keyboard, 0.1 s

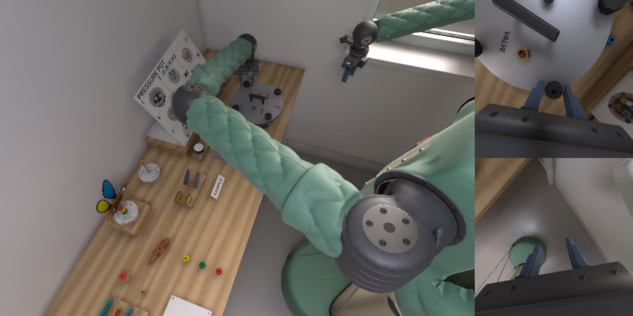R 448 897 927, 0 100 0, 71 1 71, 45. L 4 952 957, 0 100 0, -100 0 6, 39. Base. Camera 1073, -4 86 50, 100 4 0

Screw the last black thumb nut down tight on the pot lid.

L> z7
